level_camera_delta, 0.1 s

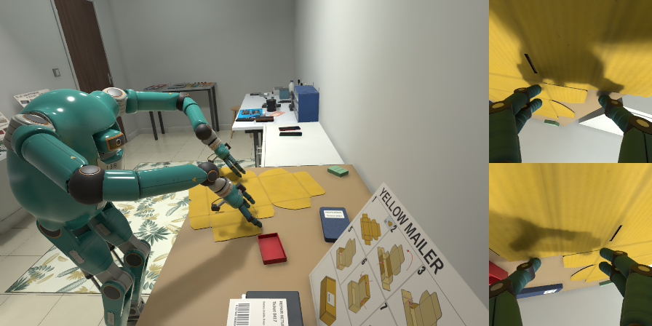R -7 532 810, 54 79 28, -25 -17 95, 88, tips 0 -54 145, 12 51 147, -12 51 147. L -60 532 1164, 61 79 -7, -12 17 98, 86, tips 0 52 146, 12 -51 147, -12 -51 147. Base. Camera 1357, -3 39 92, 100 7 0

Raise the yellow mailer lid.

R465503496502501502500t500500500i500501500m500501500 L489503499498499501503t500502501i500500500m500500500 B500500500
